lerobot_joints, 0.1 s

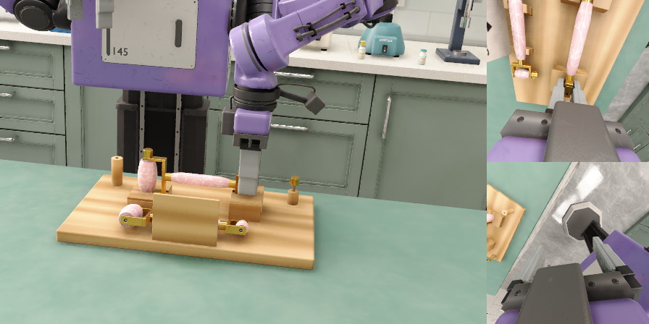R joints 147 39 79 123 105 108 -90, 290 -82 255, 0 0 -100, -72 -70 0, 94. L joints 116 40 58 87 83 92 98, 564 230 66, 1 0 -100, -100 6 -1, 18. Torso joints 670. Camera 1467 230 437, -94 -1 -35, -4 100 7
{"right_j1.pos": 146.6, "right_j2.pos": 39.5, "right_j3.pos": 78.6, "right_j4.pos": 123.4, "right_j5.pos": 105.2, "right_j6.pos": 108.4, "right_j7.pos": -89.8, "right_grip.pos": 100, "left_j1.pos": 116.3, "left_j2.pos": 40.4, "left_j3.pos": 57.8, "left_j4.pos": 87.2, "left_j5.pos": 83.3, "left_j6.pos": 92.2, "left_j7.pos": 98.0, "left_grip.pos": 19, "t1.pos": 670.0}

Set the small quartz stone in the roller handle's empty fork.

{"right_j1.pos": 146.6, "right_j2.pos": 39.5, "right_j3.pos": 78.6, "right_j4.pos": 123.4, "right_j5.pos": 105.2, "right_j6.pos": 108.4, "right_j7.pos": -89.8, "right_grip.pos": 100, "left_j1.pos": 116.4, "left_j2.pos": 40.0, "left_j3.pos": 57.7, "left_j4.pos": 87.0, "left_j5.pos": 83.2, "left_j6.pos": 92.6, "left_j7.pos": 97.9, "left_grip.pos": 33, "t1.pos": 670.0}
